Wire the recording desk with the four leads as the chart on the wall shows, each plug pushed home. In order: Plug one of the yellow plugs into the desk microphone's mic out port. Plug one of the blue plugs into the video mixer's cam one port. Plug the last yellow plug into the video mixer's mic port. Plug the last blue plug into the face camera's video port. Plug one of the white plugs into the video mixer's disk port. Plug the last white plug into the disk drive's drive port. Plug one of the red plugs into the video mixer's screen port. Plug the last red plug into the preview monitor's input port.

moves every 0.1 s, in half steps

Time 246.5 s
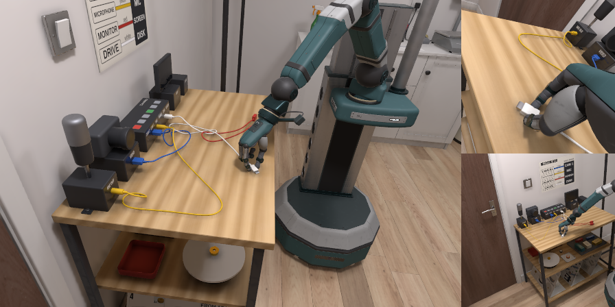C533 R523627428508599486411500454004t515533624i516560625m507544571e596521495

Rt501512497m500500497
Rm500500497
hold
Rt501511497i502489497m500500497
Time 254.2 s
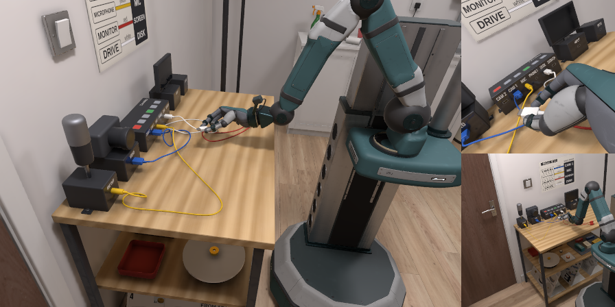C533 R486611451419536454451499587005t515532624i516560626m506544565e580515444

B552500500
B544500500
B537500500
B529500499
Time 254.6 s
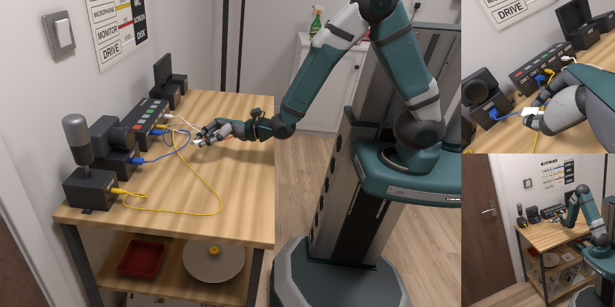C533 R483611432419536454451499587005t515532624i516560626m506544565e578515425

B520500500
B511500500
B504500498
B500500489
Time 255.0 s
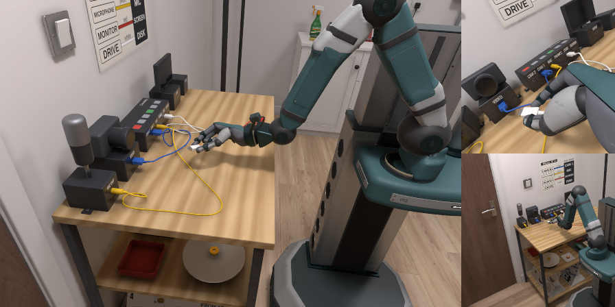C533 R483611426419536455451499587005t515532624i516560626m506544565e577515419

B499500476
B500500463
R500500500 B500500452
R500500500 B500500441
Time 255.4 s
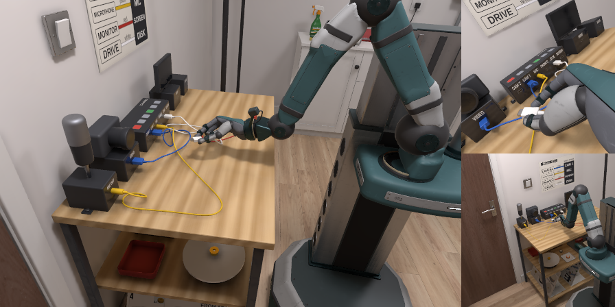C533 R483611440414536463460499592005t515532624i516560626m506544565e577515424

R501500503 B500500433
B500500428
B500500424
R501500503 B500500422
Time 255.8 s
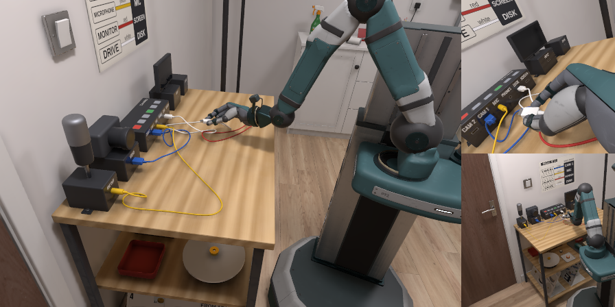C533 R490611470409536482480499598005t515532624i516560626m506544565e577515435

B500500423
B500500427
B500500433
B500500441
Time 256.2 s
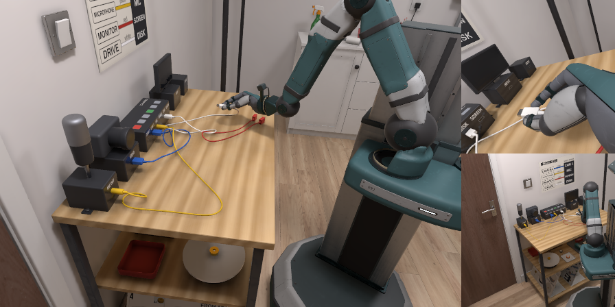C533 R502611499407536502502499600005t515532624i516560626m506544565e580515446

R501500498 B500500452
B500500463
R498498499t500506499 B500500475
B500500488
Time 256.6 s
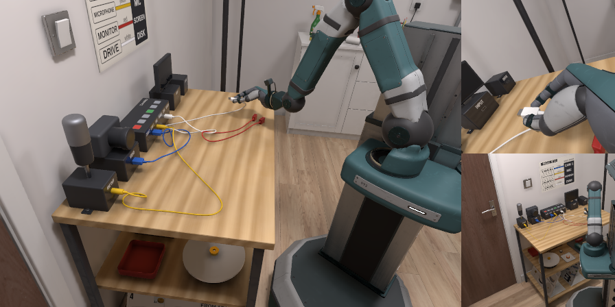C533 R512611513408536513513499599005t515532624i516560626m506544565e583515451

R498500499
hold
hold
hold
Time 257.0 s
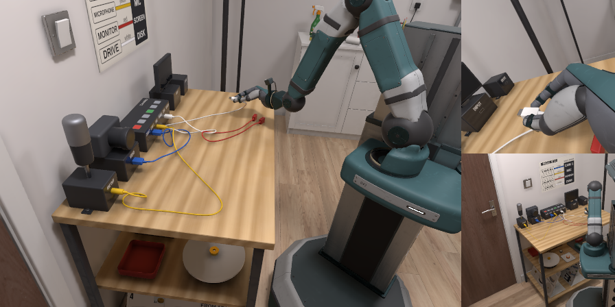C533 R512611513408536513514499599005t515532625i516560626m506544565e583515451

R489502517
R473504537499500497500
R458506559499500494500
R448508574500502493500t500508498i501492498
